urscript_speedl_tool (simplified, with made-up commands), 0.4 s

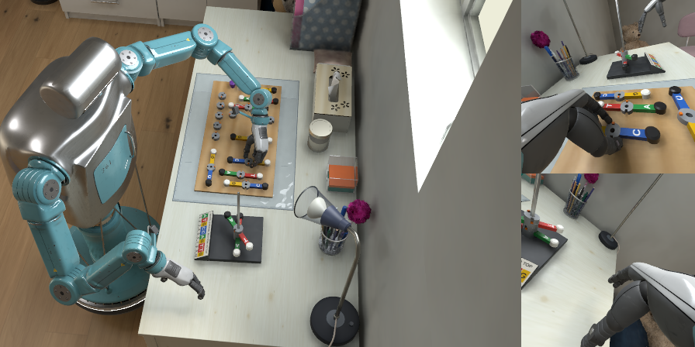R -171 1511 652, 0 100 0, 94 0 -34, 96, tips 15 -12 123, 21 106 124, 4 106 125. L 16 1603 1169, -37 91 -20, -48 0 88, 18, tips 15 -24 124, 15 -69 126, 6 -43 74. Base. Camera 1630, 3 82 57, 100 -3 0

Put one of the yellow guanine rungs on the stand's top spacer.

right: speedl(in_tool([0.000, 0.000, 0.000, 0.00, 0.00, 0.00]), a=5)
right: rq_move(0)
right: set_thumb([0.000, 0.000, 0.000])
right: set_index([0.000, 0.000, 0.000])
right: set_middle([0.000, 0.000, 0.000])
left: speedl(in_tool([-0.001, 0.000, 0.002, 0.00, 0.00, 0.00]), a=5)
left: rq_move(255)
left: set_thumb([0.002, -0.013, -0.002])
left: set_index([0.003, 0.017, -0.004])
left: set_middle([0.000, 0.000, -0.003])
set_base([0.000, 0.000, 0.000])
